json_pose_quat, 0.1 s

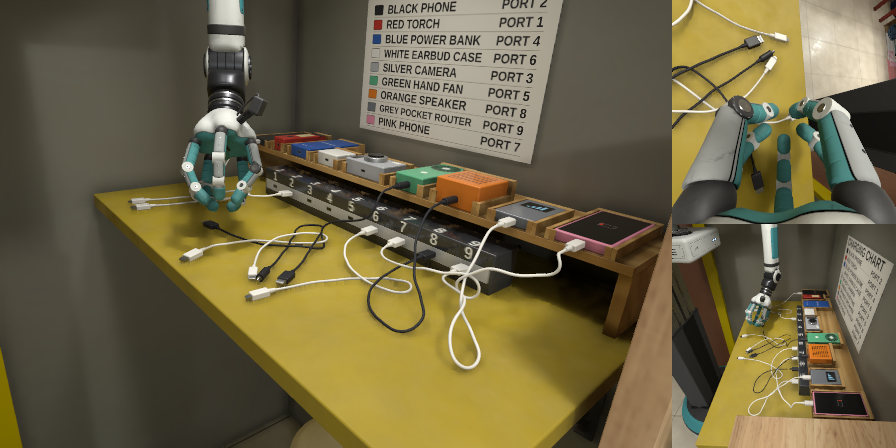R 347 -39 83, -35 -55 -76, -67 71 -21, 33, tips 0 -24 146, 23 -7 146, 14 20 147, -15 20 146, -23 -8 147. Base. Camera 27 -681 300, 62 71 -34, 77 -64 5
{"arm": {"position": [0.347, -0.039, 0.083], "rotation": [0.276, 0.311, -0.884, 0.214], "gripper": 0.033, "thumb": [0.000, -0.024, 0.146], "index": [0.023, -0.007, 0.146], "middle": [0.014, 0.020, 0.147], "ring": [-0.015, 0.020, 0.146], "little": [-0.023, -0.008, 0.147]}, "base": [0.000, 0.000, 0.000]}

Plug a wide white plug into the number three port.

{"arm": {"position": [0.336, -0.043, 0.077], "rotation": [0.289, 0.240, -0.907, 0.189], "index": [0.022, -0.007, 0.146], "middle": [0.015, 0.019, 0.147], "little": [-0.024, -0.008, 0.147]}}
